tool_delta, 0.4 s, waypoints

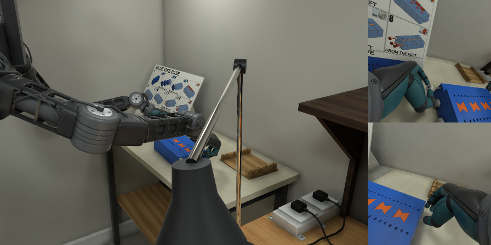R 71 540 1121, -18 93 33, 88 0 47, 20, tips 14 29 125, 24 64 125, 6 64 125, -10 40 66. L -51 547 1376, 37 58 -73, -83 -15 -54, 5, tips 18 -32 106, 18 -61 107, 7 -44 69, -10 -41 61. Base. Camera 595, 0 34 94, 100 0 0

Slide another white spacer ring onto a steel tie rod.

R500500500500500500499t500499500i500500500m500501500r500500499 L506497516500504501498t500500499i500502499m500500500r500500500 B500500500
